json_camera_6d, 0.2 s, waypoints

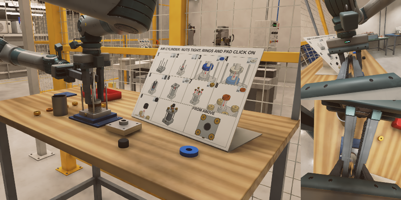R -204 -3 935, 0 97 24, 62 -19 76, 47. L -208 -77 920, 77 28 -57, -62 19 -76, 15. Base. Camera 1140, -1 -97 -24
{"right": {"position": [-0.204, -0.003, 0.935], "rotation": [-0.784, -0.147, 0.602, 0.620, -0.192, 0.761], "gripper": 0.047}, "left": {"position": [-0.208, -0.077, 0.920], "rotation": [0.101, -0.941, -0.322, -0.625, 0.192, -0.757], "gripper": 0.015}, "base": [0.000, 0.000, 0.000]}

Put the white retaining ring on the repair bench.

{"right": {"position": [-0.204, -0.020, 0.931], "rotation": [-0.785, -0.148, 0.602, 0.620, -0.193, 0.761], "gripper": 0.037}, "left": {"position": [-0.208, -0.077, 0.920], "rotation": [0.101, -0.941, -0.323, -0.624, 0.193, -0.757], "gripper": 0.000}, "base": [0.000, 0.000, 0.000]}
